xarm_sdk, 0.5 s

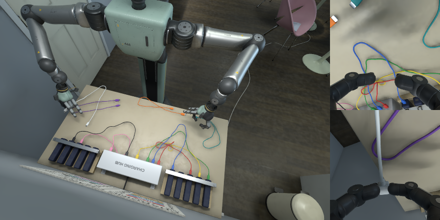R 473 -407 50, 43 -5 -90, 24 97 6, 10, tips 0 -16 130, 23 101 130, 0 11 131, -23 103 128. L 368 441 132, 22 -15 -96, 59 81 0, 25, tips 0 22 129, 23 -103 129, 0 -20 131, -23 -103 129. Base. Camera 768 305 966, -46 -8 -89, -26 96 5
right.set_servo_cartesian([473.4, -406.9, 50.4, 176.0, 25.1, 164.1])
right.set_gripper_position(65)
right.move_thumb(0.0, -15.9, 129.7)
right.move_index(23.0, 101.5, 130.3)
right.move_middle(0.0, 11.4, 130.6)
right.move_ring(-23.0, 103.1, 128.5)
left.set_servo_cartesian([367.5, 440.9, 131.9, 179.9, 15.4, 144.0])
left.set_gripper_position(165)
left.move_thumb(0.0, 22.2, 128.9)
left.move_index(23.0, -102.8, 129.0)
left.move_middle(0.0, -20.0, 130.7)
left.move_ring(-23.0, -103.0, 128.9)
base.move(0.0, 0.0, 0.0)

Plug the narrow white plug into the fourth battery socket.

right.set_servo_cartesian([436.2, -495.4, 55.9, 176.0, 25.3, 139.8])
right.set_gripper_position(0)
right.move_thumb(0.0, 2.9, 115.7)
right.move_index(23.0, 101.6, 130.2)
right.move_middle(0.0, -15.1, 110.7)
right.move_ring(-23.0, 103.2, 128.4)
left.set_servo_cartesian([418.7, 306.0, 130.4, 181.1, 17.7, 149.1])
left.move_thumb(0.0, 21.9, 129.0)
left.move_index(23.0, -102.1, 129.0)
left.move_middle(0.0, -20.0, 130.6)
left.move_ring(-23.0, -103.0, 129.0)
base.move(0.2, 0.0, 0.0)
